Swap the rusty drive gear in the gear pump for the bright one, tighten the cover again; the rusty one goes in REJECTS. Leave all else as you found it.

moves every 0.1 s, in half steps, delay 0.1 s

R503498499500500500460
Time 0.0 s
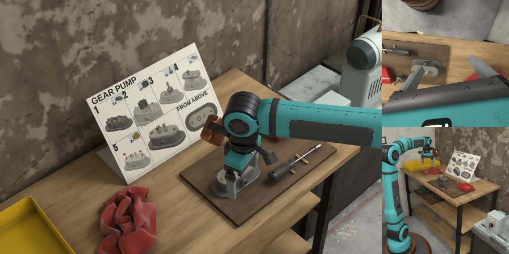C543 R518751461500600500448500415110

R500502506500516500460
R496510516500540500460
R489520532500576500460
R482530547500608500460
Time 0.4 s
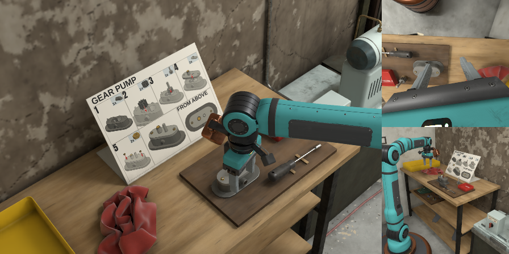C543 R518752463500600500434500424049

R478538558500634500471
R475542563500648500500
R475544565500654500500
R476542568500656500500
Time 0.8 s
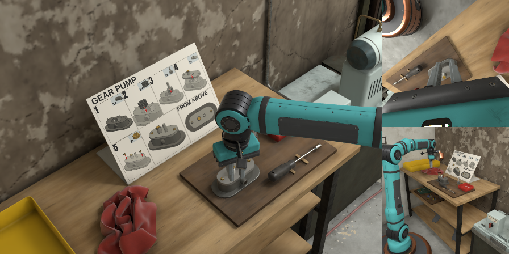C543 R514759473500600499401500489020

R474544567502656501500
R474544567503656499500
R475542563501652498500
R476540562500644500500
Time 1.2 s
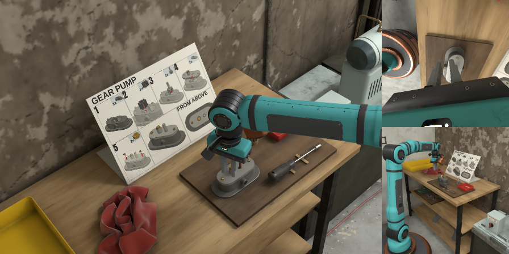C543 R510766483500600500426500567020

R479534554500626500500
R484528543500600500500
R490516528500568500500
R496508516500538500500
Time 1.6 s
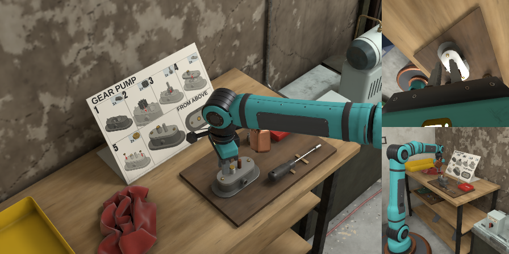C543 R507771491500600500477500597020

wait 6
R503496499
hold
R504496500
hold
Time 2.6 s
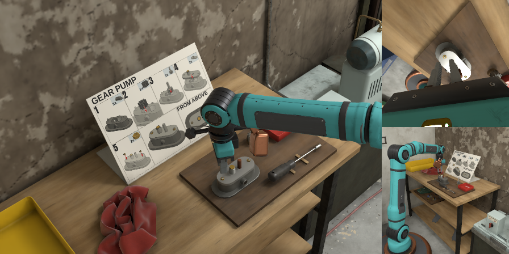C543 R506772491500600500484500599020

hold
hold
R501500498
R502514496
R502532496
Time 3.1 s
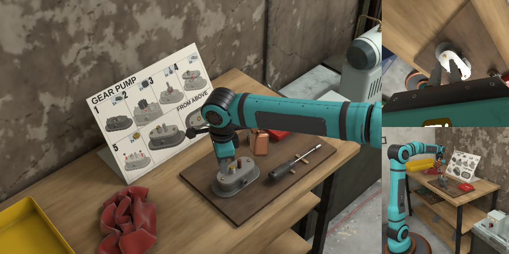C543 R507772491500600500484500599020

R502546496
R501550498
R501544498
R503534499
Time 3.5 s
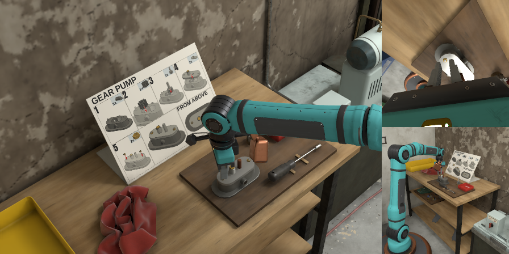C543 R506780491500600500484500599020

R503520499
hold
hold
R500498500
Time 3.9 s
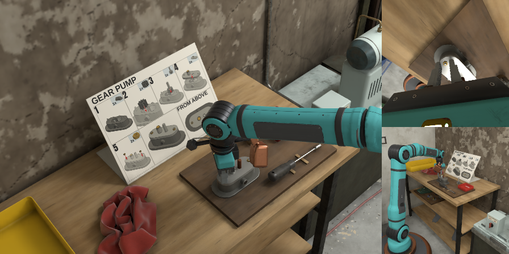C543 R507782491500600500484500599020

hold
hold
hold
R503498499500500500480
hold
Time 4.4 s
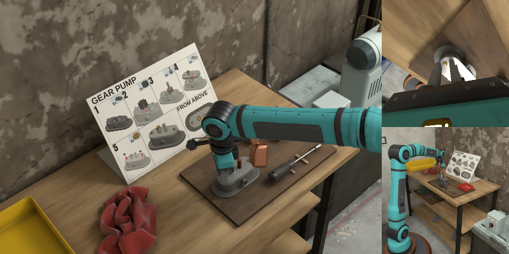C543 R506782491500600500484500599015

hold
hold
R503498499500492500500
R503498499500454500500
R503498499500408500500
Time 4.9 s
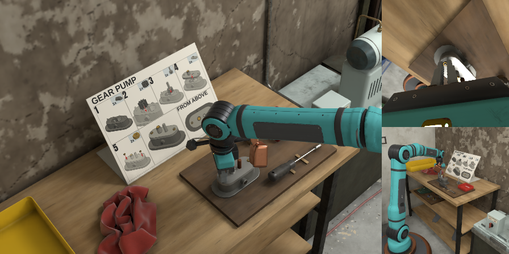C543 R506782491500600500479500598009

R503498499500372500500
R503498499500354500500
R503498499500348500500
R503498499500346500500
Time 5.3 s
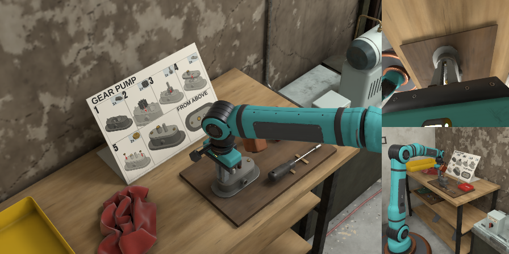C543 R506782491500600500420500560009

R503498499500346500500
R503498497500346500500
R503498497500344500500
R505498498500344500500
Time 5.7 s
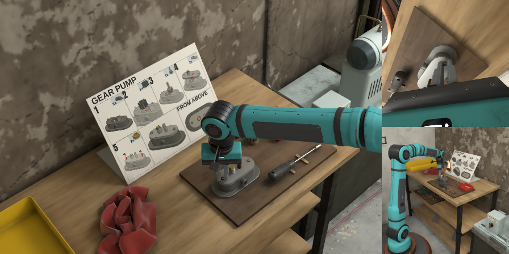C543 R506782491500600500402500482009

R505498498500344500500
R505498498500346500500
R505498498500346500500
R505498498498346499500
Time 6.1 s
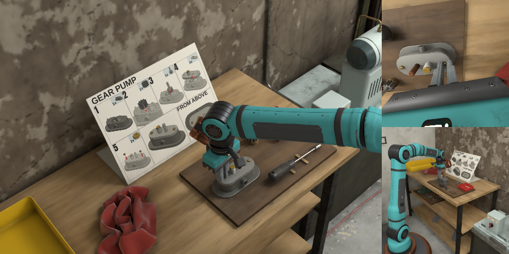C543 R506782491500600501447500415009

R505498498498344499500
R506498500499344497500
R506498500501344498500
R506498500501346498500
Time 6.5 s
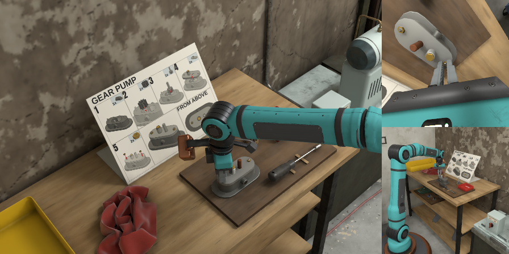C543 R506782491500600500528501404009

R506498500501346498500
R506498502499346497500
R506498502499346497500
R506498502499346497500
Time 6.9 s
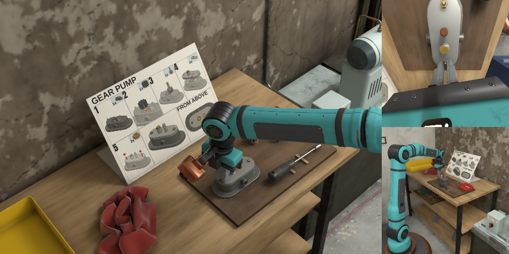C543 R506782490500600500590501455009

R504498502501346498500
R503498503500344500500
R503498503501348498500
R503498503500382500500
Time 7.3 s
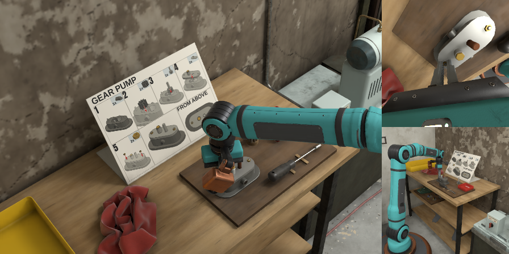C543 R506782490500600499593501536009

R503498503503428499500
hold
hold
hold
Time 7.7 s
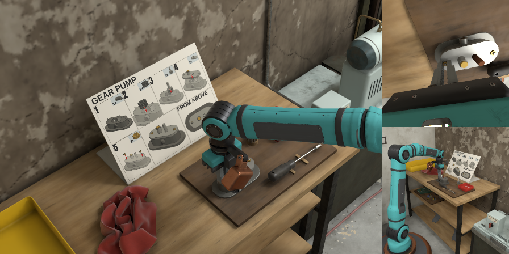C543 R506782491500600500578500563009

hold
R502498501500500500500
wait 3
R502498501500500500515
R502498501500500500507
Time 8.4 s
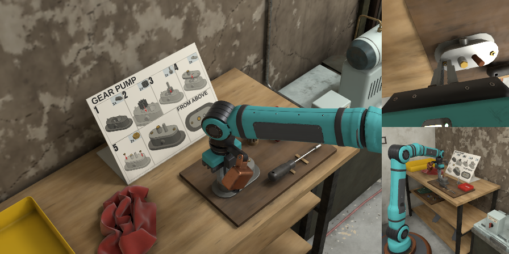C543 R506782491500600500578500563012

hold
hold
R503496499502510501500
R502496501502550501500
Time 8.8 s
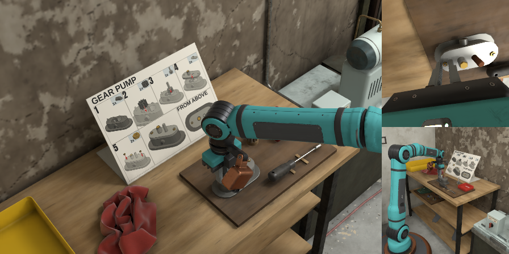C543 R506782491500600500578500563016

R502496501502596501500
R502498501500632500500
R502498501500648500500
R502498501499652502500
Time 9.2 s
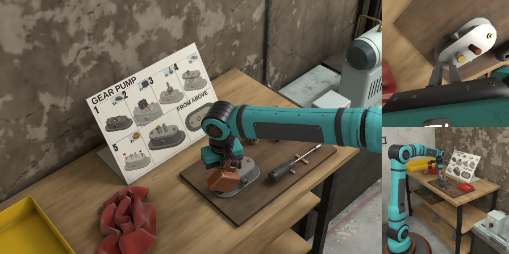C543 R506782491500600500600499510016

R502498501499654502500
R503498499499654502500
R503498499500654500500
R501498498500654500500
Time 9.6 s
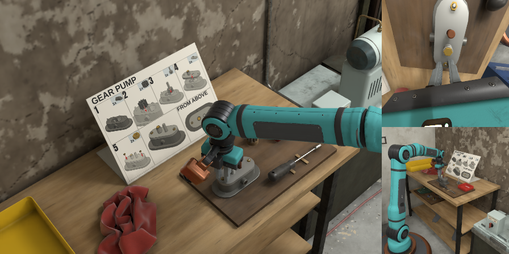C543 R506782491500600500574500433016

R501496498502654501500
R501496498502654501500
R503496499502652501500
R502498501500652500500
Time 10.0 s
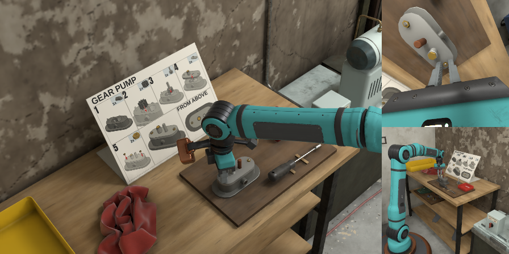C543 R506782491500600500501500400016

R502498501500652500500
R502498501500654500500
R503498499500654500500
R503498499500654500500
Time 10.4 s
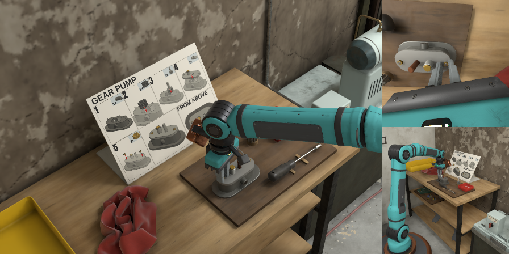C543 R506782491500600500427500432016

R501498498500654500500
R501498498501654498500
R501496498501654498500
R502496501501654498500
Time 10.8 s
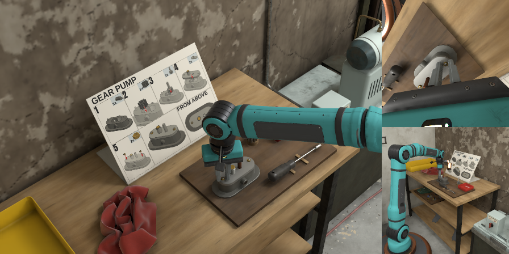C543 R506782491500600500400500508016

R502496501500654500500
R502498501500654500500
R503498499500654500500
R501498498500648500500
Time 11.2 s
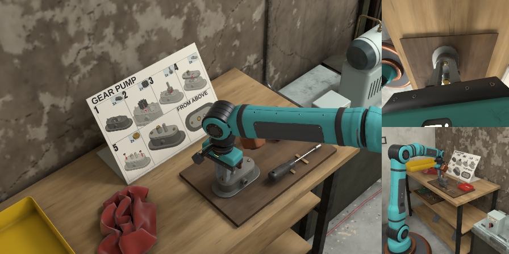C543 R506782491500600500439500579016

R501498498500612500500
R500498500500566500500
R502498501
hold
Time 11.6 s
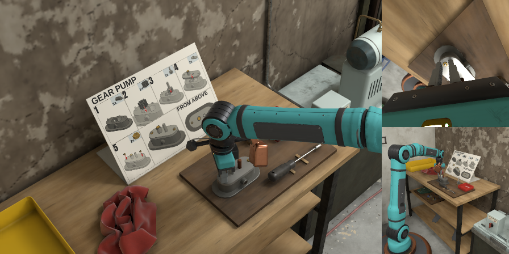C543 R506782491500600500484500599016

hold
hold
R503498499500500500484
hold
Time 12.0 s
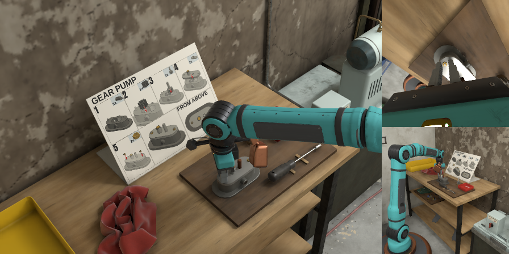C543 R506782491500600500484500599010

hold
hold
R502498501500478500500
R502498501500436500500
R502498501500392500500
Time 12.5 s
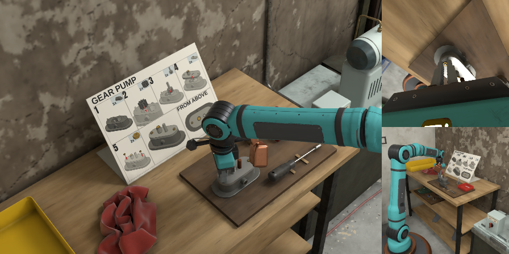C543 R506782491500600500475500597009

R503498499500362500500
R503498499500350500500
R503498499500348500500
R503498499500346500500
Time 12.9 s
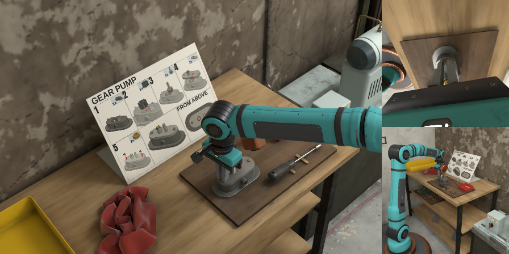C543 R506782491500600500415500553009

R503498499500346500500
R503498499500346500500
R503498499499346502500
R503498497499348502500
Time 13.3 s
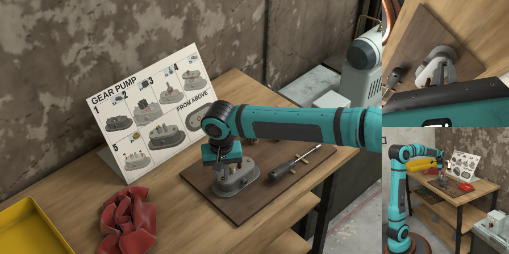C543 R506782491501600500404500473009

R503498497499346502500
R505498498500346500500
R505498498500346500500
R505498498500346500500
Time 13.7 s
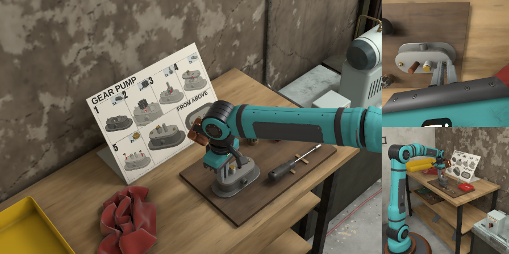C543 R506782491500600500455500411009

R504498500500346500500
R504498500498346499500
R504498500498348499500
R504498500498348499500
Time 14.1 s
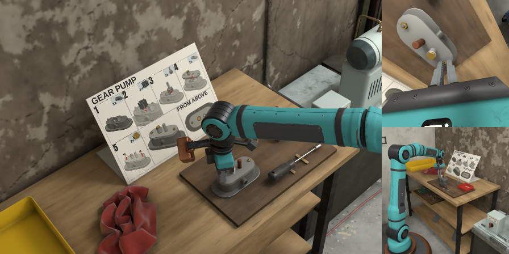C543 R506782491500600500536500407009

R504498500500346500500
R504498500500346500500
R504498500501346498500
R504498500501346498500
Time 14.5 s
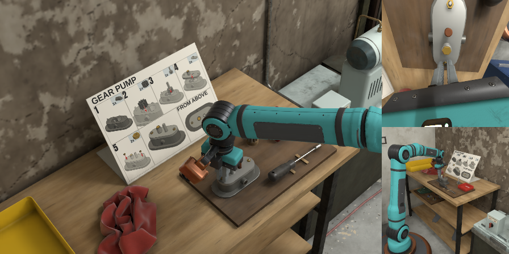C543 R506782491499600500593501463009

R504498500501346498500
R504498500500346500500
R504498502500360500500
R504498502501402498500
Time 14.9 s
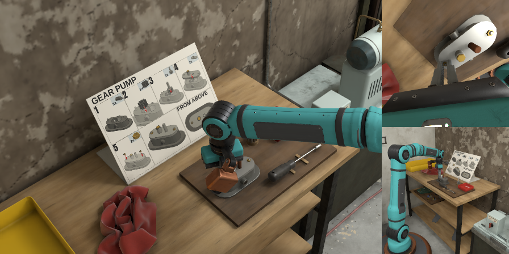C543 R506782491499600500590501544009

hold
R504498502501480498500
hold
hold
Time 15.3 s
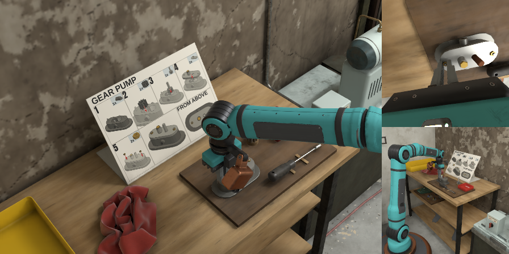C543 R506782491500600500577500564009

hold
R502498501500500500500
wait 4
R502498501500500500500
hold
hold
hold
R502498501500500500514
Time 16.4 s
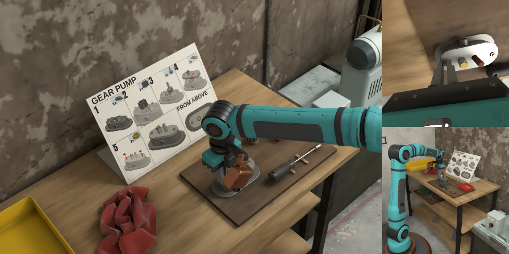C543 R506782491500600499577500564009

R502498501500500500507
hold
hold
R503496499502516501500
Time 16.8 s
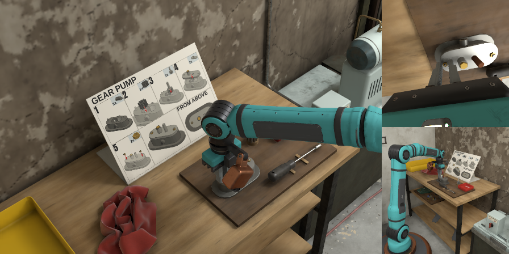C543 R506782491500600499577500564016

R503498499502552501500
R503498499502588501500
R503498499500618500500
R503498499500636500500
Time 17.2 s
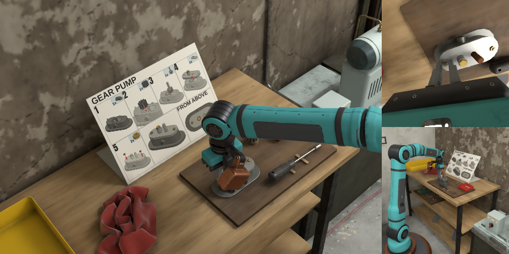C543 R506782491500600500591500541016

R503496499500646500500
R503496499500652500500
R503496499500652500500
R502498501500654500500
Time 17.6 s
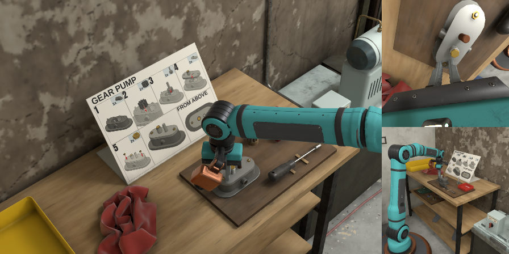C543 R506782491500600500594500465016

R502498501500654500500
R502498501502654501500
R503498499502654501500
R503498499502654501500
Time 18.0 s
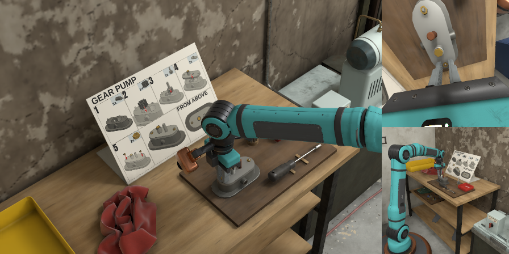C543 R506782491500600500537500407016

R501498498500654500500
R501498498500654500500
R501496498500652500500
R503496499502652501500
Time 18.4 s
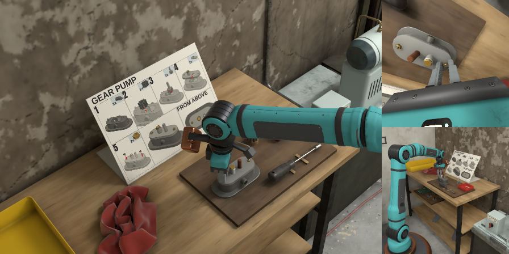C543 R506782491500600499456500410016

R503496499502652501500
R502498501501654498500
R500498500500654500500
R500498500500654500500
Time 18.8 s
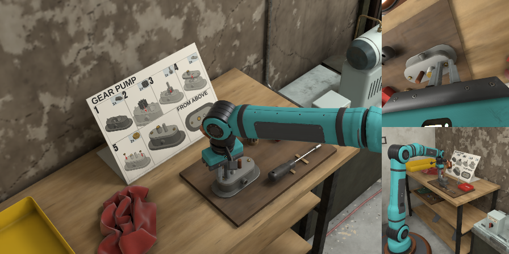C543 R507782491500600500404500471016

R501498498500654500500
R503496499500654500500
R503498499500654500500
R502498501500654500500
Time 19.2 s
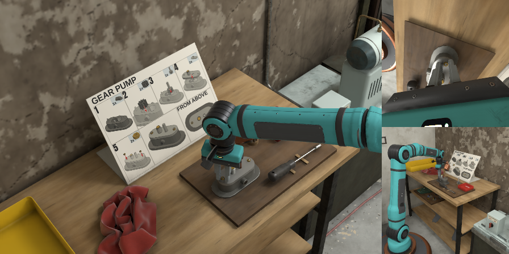C543 R506782491500600500414500551016

R502498501498652499500
R502498501498624499500
R502498501498580499500
hold
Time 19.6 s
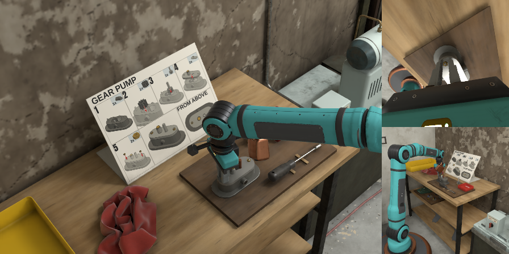C543 R507782491500600500474500597016

hold
hold
hold
R501496498500500500484
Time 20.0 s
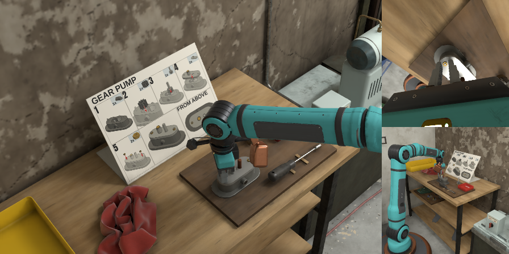C543 R507782491500600500484500599016

hold
hold
hold
R501496498500490500500
R503496499500450500500
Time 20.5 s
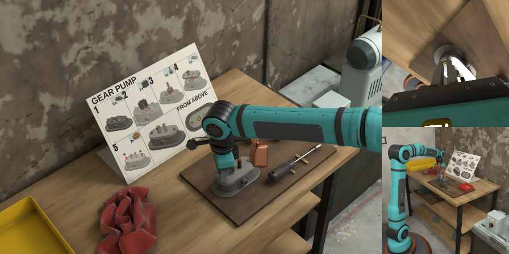C543 R507782491500600500484500599009

R503496499500404500500
R503496499500368500500
R503496499500352500500
R501496498500348500500
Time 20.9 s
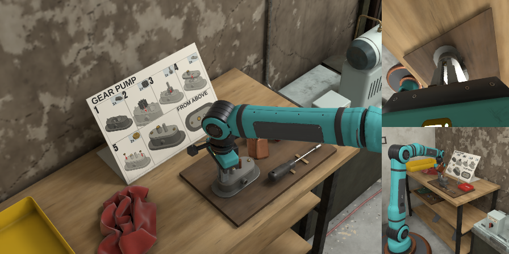C543 R506782491500600500440500580009

R502496496500346500500
R503496497500346500500
R503496497499346502500
R503496497499346502500
